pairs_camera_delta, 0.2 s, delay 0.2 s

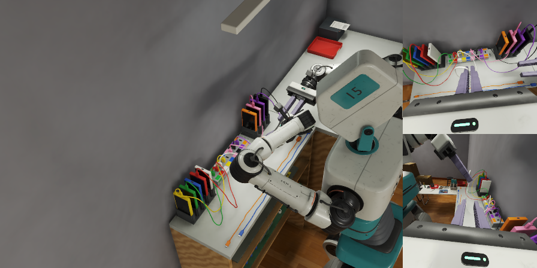R 338 -59 1863, -59 77 -23, -73 -40 55, 24. L 234 29 1764, -44 29 85, 56 -65 52, 6. Base. Camera 1544, -11 -68 -72

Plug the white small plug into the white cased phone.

R: position x=+28 y=-43 z=+11 rotation rx=+18.4 ry=+19.0 rz=-5.5 | L: position x=-71 y=+54 z=-64 rotation rx=-0.5 ry=-0.2 rz=+0.0 grip=-6 | base forward=+0 left=+0 turn_left=+0.0
